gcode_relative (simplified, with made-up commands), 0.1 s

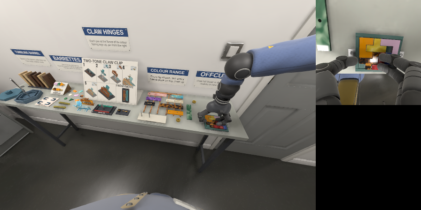R 568 -249 27, 7 -8 -99, -2 -100 8, 51, tips 0 -38 161, 15 35 161, -15 35 164. Base. Camera 136 8 541, 71 11 -69, 15 -99 0

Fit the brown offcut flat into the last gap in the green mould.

G91 G1 X0.1 Y-0.2 Z3.7 A0.0 B0.0 C0.0 S54.8
M100 (middle) 0.0 0.9 0.3
